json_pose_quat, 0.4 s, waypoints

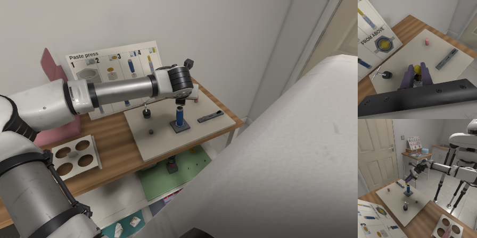R 606 -440 1032, 46 -54 -70, -76 -65 -1, 18. Camera 230 -57 1410, 53 -51 -68, -69 -72 0
{"arm": {"position": [0.606, -0.440, 1.032], "rotation": [0.159, 0.837, -0.388, 0.351], "gripper": 0.018}}

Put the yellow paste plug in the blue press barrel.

{"arm": {"position": [0.606, -0.438, 1.033], "gripper": 0.016}}
